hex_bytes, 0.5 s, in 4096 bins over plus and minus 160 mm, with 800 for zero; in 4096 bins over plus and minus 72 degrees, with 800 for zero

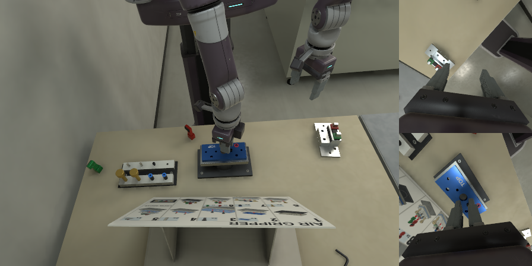R 21 609 383, 0 100 0, 42 0 91, 17. L 266 529 527, 0 100 -1, -50 1 87, 72. Base. Camera 719, -8 81 58, 99 10 0

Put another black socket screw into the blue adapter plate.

C395FC7CE7FC7FD5E5CD68048047FE8008008003C8800800800
